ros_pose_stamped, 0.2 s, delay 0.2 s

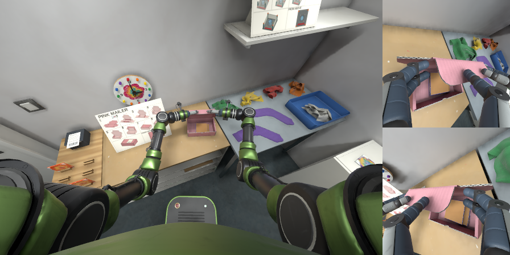R 696 -146 989, 55 59 -59, 28 -80 -53, 66, tips 0 -42 145, 12 41 147, -12 40 147. L 685 5 990, 63 -50 -60, -16 -83 53, 66, tips 0 42 145, 12 -41 147, -12 -40 147. Base. Camera 105 0 1686, 55 1 -83, 1 -100 0
right_pose: {position: {x: 0.6963, y: -0.1464, z: 0.9893}, orientation: {x: -0.892, y: -0.043, z: -0.322, w: 0.314}}
right_gripper: {position: 0.0656}
right_thumb: {thumb_x: 0.0000, thumb_y: -0.0421, thumb_z: 0.1454}
right_index: {index_x: 0.0115, index_y: 0.0408, index_z: 0.1465}
right_middle: {middle_x: -0.0115, middle_y: 0.0404, middle_z: 0.1467}
left_pose: {position: {x: 0.6851, y: 0.0053, z: 0.9900}, orientation: {x: 0.893, y: 0.023, z: 0.345, w: 0.286}}
left_gripper: {position: 0.0657}
left_thumb: {thumb_x: 0.0000, thumb_y: 0.0422, thumb_z: 0.1449}
left_index: {index_x: 0.0115, index_y: -0.0408, index_z: 0.1467}
left_middle: {middle_x: -0.0115, middle_y: -0.0403, middle_z: 0.1466}
base: {forward: 0.0000, left: 0.0000, turn_left: 0.000}

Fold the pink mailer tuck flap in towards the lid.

right_pose: {position: {x: 0.7063, y: -0.1440, z: 0.9882}, orientation: {x: -0.892, y: -0.044, z: -0.345, w: 0.290}}
right_gripper: {position: 0.0657}
right_thumb: {thumb_x: 0.0000, thumb_y: -0.0416, thumb_z: 0.1458}
right_index: {index_x: 0.0115, index_y: 0.0413, index_z: 0.1466}
left_pose: {position: {x: 0.6951, y: 0.0043, z: 0.9894}, orientation: {x: 0.893, y: 0.023, z: 0.365, w: 0.263}}
left_gripper: {position: 0.0656}
left_thumb: {thumb_x: 0.0000, thumb_y: 0.0424, thumb_z: 0.1447}
left_index: {index_x: 0.0115, index_y: -0.0414, index_z: 0.1472}
left_middle: {middle_x: -0.0115, middle_y: -0.0406, middle_z: 0.1466}
base: {forward: 0.0000, left: -0.0001, turn_left: 0.000}
